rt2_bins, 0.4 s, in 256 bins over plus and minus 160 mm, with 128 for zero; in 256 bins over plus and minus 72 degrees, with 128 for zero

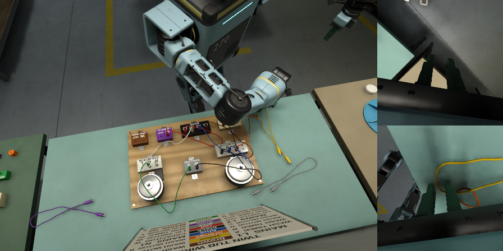R 335 -18 6, -10 -15 -98, 83 -56 0, 19. L 380 340 234, -15 0 -99, 1 100 -1, 23. Base. Camera 546 -642 916, -37 30 -88, 70 71 -5

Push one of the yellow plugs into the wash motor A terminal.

0 131 128 170 128 127 126 202 132 117 125 128 128 128 202 128 128 128
